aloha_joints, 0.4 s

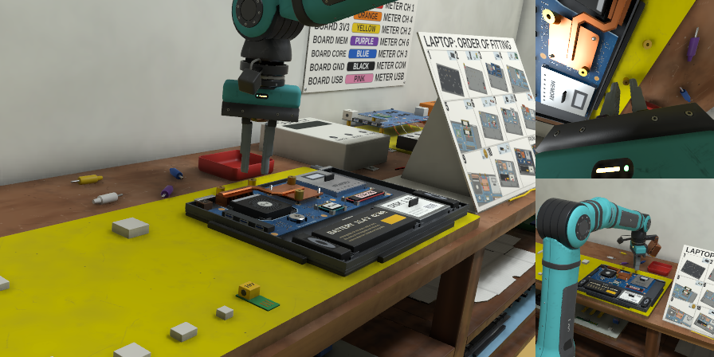R joints 16 6 104 0 70 50, 678 -175 852, 0 0 -100, 91 41 0, 19. Camera 317 675 1086, 36 -90 -27, -91 -39 10
[0.276, 0.107, 1.818, 0.001, 1.217, 0.873, 0.17]

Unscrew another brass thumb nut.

[0.279, 0.042, 1.863, -0.002, 1.232, 1.872, 0.17]
